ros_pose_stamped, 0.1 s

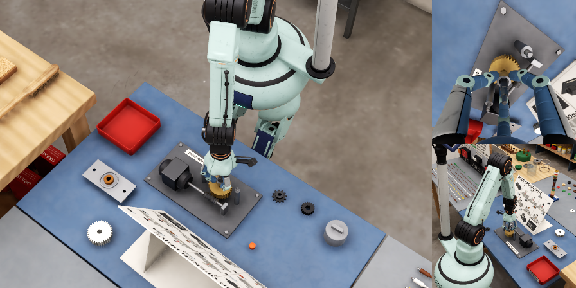R 345 161 82, 1 1 -100, 100 0 1, 21, tips 0 -19 146, 16 9 146, -16 9 146. Base. Camera 1095 720 1711, -43 -33 -84, -60 80 0
pose: {position: {x: 0.3450, y: 0.1614, z: 0.0815}, orientation: {x: -0.708, y: -0.706, z: -0.006, w: 0.000}}
gripper: {position: 0.0212}
thumb: {thumb_x: 0.0000, thumb_y: -0.0186, thumb_z: 0.1461}
index: {index_x: 0.0163, index_y: 0.0091, index_z: 0.1460}
middle: {middle_x: -0.0162, middle_y: 0.0091, middle_z: 0.1458}
base: {forward: 0.0000, left: 0.0000, turn_left: 0.000}

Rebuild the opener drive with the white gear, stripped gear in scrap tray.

pose: {position: {x: 0.3450, y: 0.1614, z: 0.1145}, orientation: {x: -0.708, y: -0.706, z: -0.005, w: 0.001}}
gripper: {position: 0.0067}
thumb: {thumb_x: 0.0000, thumb_y: -0.0106, thumb_z: 0.1426}
index: {index_x: 0.0060, index_y: 0.0031, index_z: 0.1406}
middle: {middle_x: -0.0064, middle_y: 0.0031, middle_z: 0.1405}
base: {forward: -0.0003, left: -0.0001, turn_left: 0.000}
